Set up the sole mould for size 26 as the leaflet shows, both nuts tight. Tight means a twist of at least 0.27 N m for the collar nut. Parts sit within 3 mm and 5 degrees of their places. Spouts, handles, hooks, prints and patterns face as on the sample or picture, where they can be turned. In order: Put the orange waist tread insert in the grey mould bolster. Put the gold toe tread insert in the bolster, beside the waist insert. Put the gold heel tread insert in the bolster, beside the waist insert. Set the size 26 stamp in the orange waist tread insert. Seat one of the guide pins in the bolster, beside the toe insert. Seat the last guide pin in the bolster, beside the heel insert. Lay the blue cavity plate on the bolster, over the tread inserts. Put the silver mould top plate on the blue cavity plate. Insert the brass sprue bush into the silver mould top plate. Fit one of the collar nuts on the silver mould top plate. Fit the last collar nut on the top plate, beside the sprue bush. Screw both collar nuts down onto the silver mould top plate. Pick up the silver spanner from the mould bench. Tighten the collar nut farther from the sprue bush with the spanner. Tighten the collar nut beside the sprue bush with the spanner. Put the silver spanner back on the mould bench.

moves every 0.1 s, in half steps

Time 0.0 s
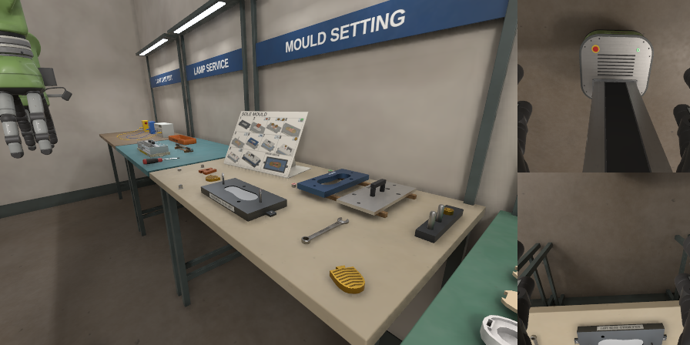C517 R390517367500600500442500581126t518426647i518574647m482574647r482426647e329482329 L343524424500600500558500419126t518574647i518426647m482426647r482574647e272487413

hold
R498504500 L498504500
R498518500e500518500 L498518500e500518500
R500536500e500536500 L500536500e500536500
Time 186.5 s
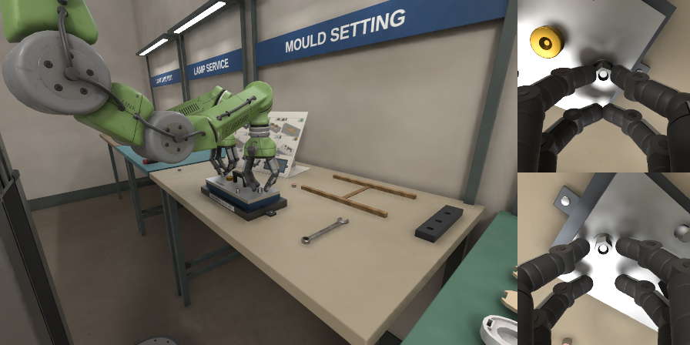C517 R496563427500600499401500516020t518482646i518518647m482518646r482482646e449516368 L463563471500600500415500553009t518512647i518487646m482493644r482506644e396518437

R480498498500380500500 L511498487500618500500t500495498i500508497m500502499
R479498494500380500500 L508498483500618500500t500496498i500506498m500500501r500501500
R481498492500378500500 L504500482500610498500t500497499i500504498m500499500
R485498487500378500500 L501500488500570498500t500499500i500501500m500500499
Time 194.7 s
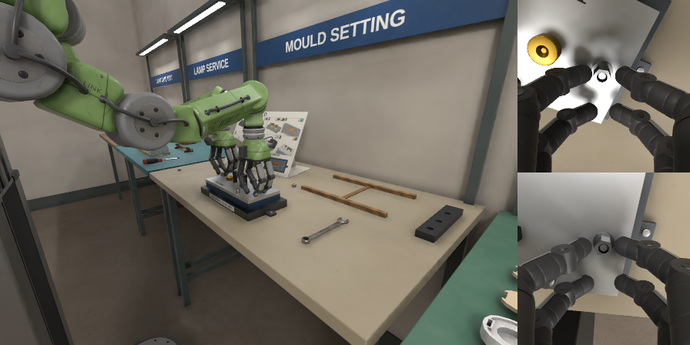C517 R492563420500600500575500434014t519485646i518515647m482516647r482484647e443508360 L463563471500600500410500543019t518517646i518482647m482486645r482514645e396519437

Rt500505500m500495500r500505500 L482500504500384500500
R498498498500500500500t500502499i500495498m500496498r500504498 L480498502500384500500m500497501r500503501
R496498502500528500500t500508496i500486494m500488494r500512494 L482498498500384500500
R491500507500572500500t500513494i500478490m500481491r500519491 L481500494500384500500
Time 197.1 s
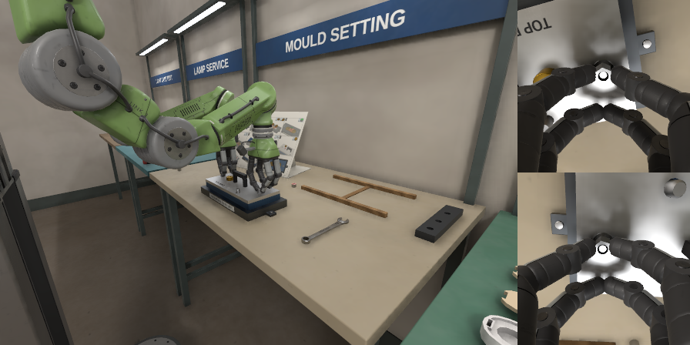C517 R499564426499600500441500581008t518487645i518512646m482506643r482494643e450518369 L465563469500600500471500596009t518512646i518487647m482494644r482506644e397518437

R506498481500622500500 L497500490500548500500t500499500i500501500m500501500r500499500
R502498480500622498500 Lt500501500i500499500m500499500r500501500
R498498480500622498500 L496500498t500502500i500498500m500498500r500502500
R494498480500622500500 L496498502500474500500i500498500m500498500r500502500
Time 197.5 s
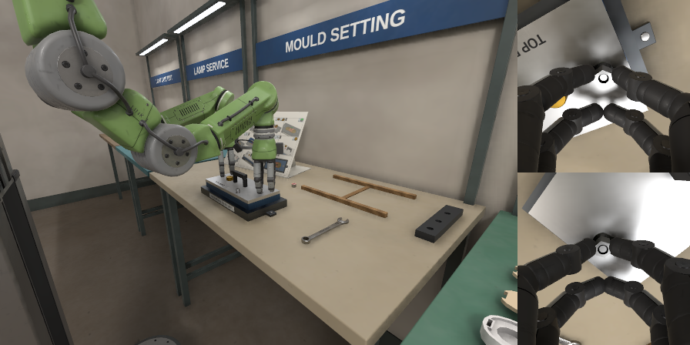C517 R499564422500600500524500597008t518488645i518512646m482506643r482494643e450521367 L465563468500600500481500598013t518514646i518485647m482492644r482508644e396517436

R490498481500620502500 L495498509500430500500t500503500i500497500m500497500r500503500
R488498483500620500500 L491498513500396500500t500503500i500497500m500495501r500505501
R485498487500622500500 L487498513500384500500t500503500m500493501r500507501
R485498491500596500500t500506498i500491496m500495498r500505498 L483498512500384500500m500494502r500506502
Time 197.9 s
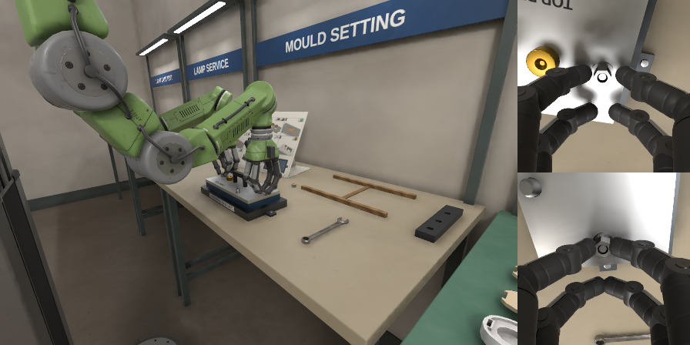C517 R497564419500600500589500545008t518488645i518512646m482506643r482494643e448524365 L463563471500600500421500561019t518517646i518482647m482486645r482514645e396519437

R491498495500548500500t500501500i500500501m500499500r500501500 L483498508500384500500m500495501r500505501
Rt500499500i500501500m500501500r500499500 L482500504500384502500m500497501r500503501
Rt500498500i500501500m500501500r500499500 L482500500500384502500i500500499
R502500502500472500500t500498499i500502499m500502499r500498499 L482498498500384500500
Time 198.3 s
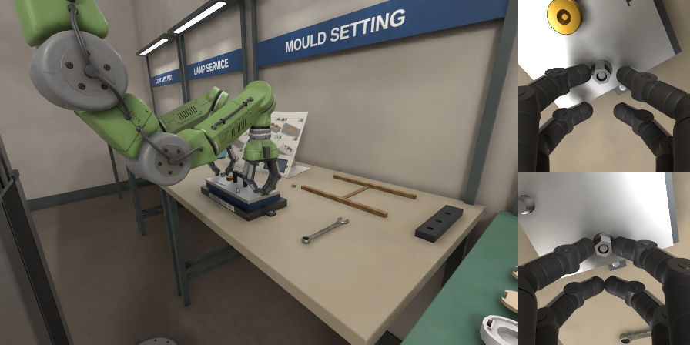C517 R497564419500600500593500536013t518485646i518514647m482508644r482493644e448525364 L460563472500600500402500482019t518518646i518482647m482483646r482517646e395522437

R509500505500426500500t500498500m500502500r500498500 L481498494500384500500r500501500
R511498509500392500500t500499500i500502500m500502500r500498500 L485500493500410500500t500496500i500505500m500504500r500496500
R509498511500380500500t500499500i500503500m500505501r500494501 L491500495500454500500i500504500
R507498515500378500500t500498500m500507502r500493502 Lt500496500i500504500m500504500r500496500
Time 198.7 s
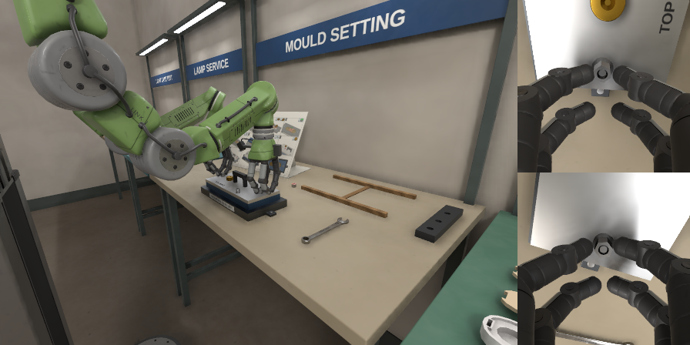C517 R499564421500600500544500590017t518484646i518517646m482511644r482488644e449523366 L458563471500600500423500436013t518514646i518485647m482486646r482514646e393524436

R504498518500378500500m500507502r500493502 Lt500498499i500504499m500504499r500496499
R500498518500378500500t500499501m500505502r500495502 L502498500500526500500t500492496i500514494m500513494r500487494
R496498516500378500500t500499501 L508498503500568500500t500489495i500519491m500517492r500483492
R491498515500378500500m500502501 L515498505500602500500t500491496i500516493m500511495r500489495
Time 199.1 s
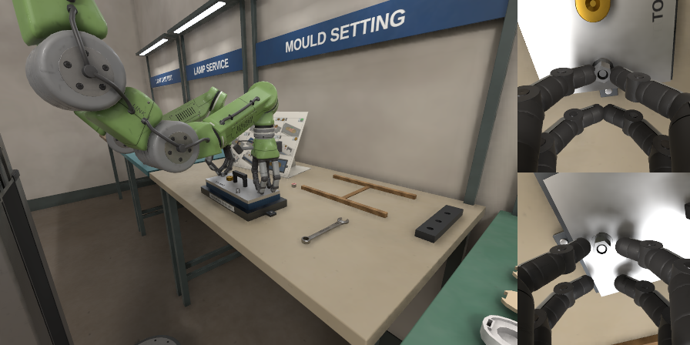C517 R499564425500600499459500591020t518482647i518518646m482517646r482483646e450520368 L459563472500600500407499462008t518511645i518487646m482494643r482506643e394523437

R487498513502378500500 L516498502500616500500t500490495i500519491m500510495r500489495
R485498509502378500500 L516498497500618500500t500488495i500521490m500512494r500487494
R482498506500380500500 L513498493500616500500t500487494i500523489m500514493r500485493
R480498504500378500500e492482497 L513498489500618498500e506494501
